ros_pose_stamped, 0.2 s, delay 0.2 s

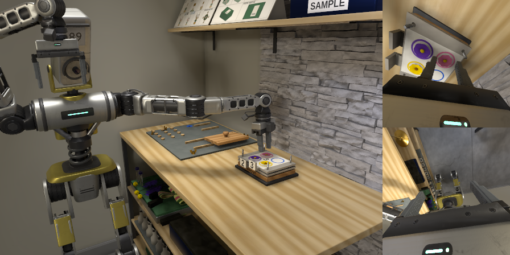R 337 -51 452, 0 0 -100, 0 -100 0, 110. L 355 715 90, 10 3 -99, -25 97 0, 46. Base. Camera 1311 -124 571, -85 43 -29, 46 89 -4
right_pose: {position: {x: 0.3375, y: -0.0510, z: 0.4517}, orientation: {x: 1.000, y: 0.000, z: 0.000, w: 0.000}}
right_gripper: {position: 0.1100}
left_pose: {position: {x: 0.3553, y: 0.7155, z: 0.0897}, orientation: {x: -0.128, y: 0.990, z: 0.007, w: 0.052}}
left_gripper: {position: 0.0456}
base: {forward: 0.0000, left: 0.0000, turn_left: 0.000}

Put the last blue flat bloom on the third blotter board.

right_pose: {position: {x: 0.3372, y: -0.0519, z: 0.4516}, orientation: {x: 1.000, y: 0.000, z: 0.000, w: 0.000}}
left_pose: {position: {x: 0.2565, y: 0.7099, z: 0.1200}, orientation: {x: -0.006, y: 0.998, z: 0.036, w: 0.043}}
left_gripper: {position: 0.0449}
